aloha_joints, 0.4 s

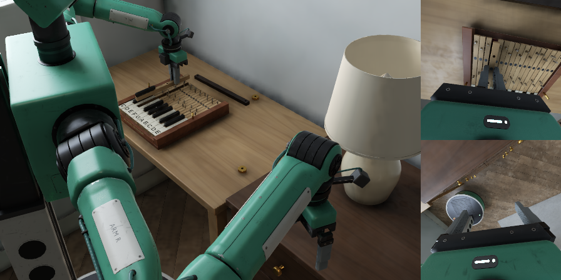R joints 18 88 -5 120 -85 102 -149, 416 -479 1058, 0 0 -100, 0 -100 0, 110. L joints 44 88 -63 111 -98 74 -136, 428 520 864, -2 -1 -100, 34 -94 0, 11. Torso joints 640. Base. Camera 61 -1060 1824, 23 76 -61, 94 -33 -5
[0.765, 1.533, -1.091, 1.943, -1.703, 1.290, -2.378, 0.10, 0.311, 1.531, -0.091, 2.101, -1.490, 1.781, -2.596, 1.00, 0.640, 0.000, 0.000, 0.000]

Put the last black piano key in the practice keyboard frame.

[0.764, 1.534, -1.091, 1.939, -1.701, 1.290, -2.382, 0.00, 0.311, 1.531, -0.091, 2.100, -1.490, 1.781, -2.596, 1.00, 0.640, 0.000, 0.000, 0.000]
